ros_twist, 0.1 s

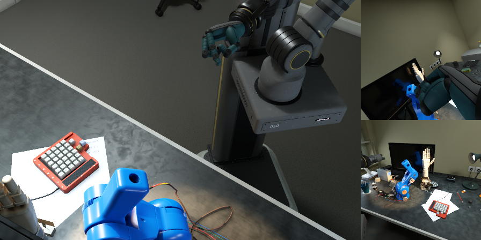R 274 -273 1241, 94 -22 -25, -21 -97 9, 0, tips 18 37 68, 14 41 105, 5 37 63. Camera 839 -455 1753, -63 11 -77, 17 98 0

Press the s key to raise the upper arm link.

twist: {linear: {x: -0.061, y: -0.183, z: -0.135}, angular: {x: -0.08, y: 0.51, z: -0.09}}
gripper: {position: 0.000}
thumb: {thumb_x: 0.000, thumb_y: 0.000, thumb_z: 0.000}
index: {index_x: 0.000, index_y: 0.000, index_z: 0.000}
middle: {middle_x: 0.000, middle_y: 0.000, middle_z: 0.000}
